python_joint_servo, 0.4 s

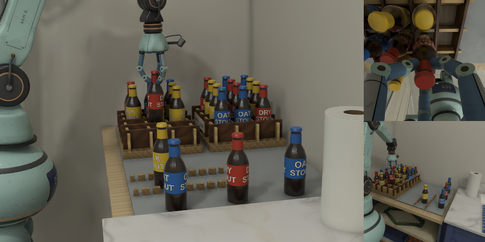R joints -15 11 104 -1 61 137, 433 117 230, 0 0 -100, -51 -86 0, 19, tips 0 -17 145, 16 9 145, -15 9 144. Torso joints 317. Base. Camera 226 -1505 511, 17 95 -25, 98 -18 -3
arm.servo_j([-0.268, 0.192, 1.811, -0.022, 1.060, 2.385])
arm.gripper.move(0.019)
arm.move_thumb(0.000, -0.017, 0.145)
arm.move_index(0.016, 0.009, 0.145)
arm.move_middle(-0.015, 0.009, 0.144)
torso.move(0.317)
base.move(0.000, 0.000, 0.000)

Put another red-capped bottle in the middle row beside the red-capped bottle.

arm.servo_j([-0.264, 0.241, 1.881, -0.024, 0.939, 2.385])
arm.move_thumb(0.000, 0.010, 0.127)
arm.move_index(-0.019, -0.013, 0.114)
arm.move_middle(0.017, -0.009, 0.117)
